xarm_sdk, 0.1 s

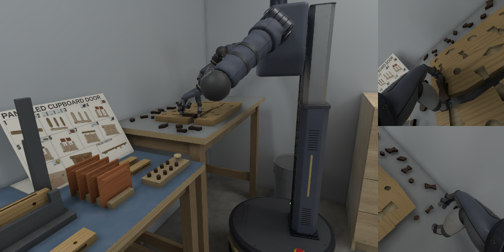R 471 -386 972, 0 0 -100, 100 0 0, 50, tips 15 14 124, 23 80 125, 6 79 125, -10 40 66, -21 39 60. L 430 112 882, 11 -1 -99, -98 18 -11, 74, tips 16 -6 125, 24 -94 126, 6 -95 125, -10 -41 65, -21 -40 59. Base. Camera 92 1173 1133, 30 -91 -27, -95 -30 -5
right.set_servo_cartesian([471.1, -385.7, 971.9, -180.0, -0.2, 90.2])
right.set_gripper_position(443)
right.move_thumb(15.1, 14.4, 124.4)
right.move_index(23.3, 79.6, 125.1)
right.move_middle(6.1, 79.3, 125.3)
right.move_ring(-9.9, 40.0, 66.4)
right.move_little(-21.3, 39.0, 59.9)
left.set_servo_cartesian([429.8, 111.5, 882.3, -173.6, 0.4, -100.6])
left.set_gripper_position(656)
left.move_thumb(15.9, -5.5, 125.1)
left.move_index(23.7, -94.4, 125.8)
left.move_middle(6.2, -94.8, 125.3)
left.move_ring(-9.8, -41.0, 65.2)
left.move_little(-21.3, -39.6, 58.6)
base.move(0.0, 0.0, 0.0)

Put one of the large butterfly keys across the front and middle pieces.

right.set_servo_cartesian([470.8, -385.4, 972.2, -180.0, -0.1, 90.2])
right.set_gripper_position(444)
right.move_thumb(14.9, 14.1, 124.4)
right.move_index(23.3, 79.8, 125.1)
right.move_middle(6.1, 79.2, 125.8)
right.move_ring(-9.9, 40.1, 66.9)
right.move_little(-21.0, 39.1, 60.0)
left.set_servo_cartesian([429.3, 111.8, 882.3, -173.5, 0.4, -100.6])
left.set_gripper_position(693)
left.move_thumb(14.9, -0.5, 125.1)
left.move_index(23.7, -95.1, 125.8)
left.move_middle(6.1, -95.0, 125.3)
left.move_ring(-9.8, -39.9, 65.8)
left.move_little(-21.1, -39.7, 58.7)
base.move(-0.2, 0.0, 0.0)
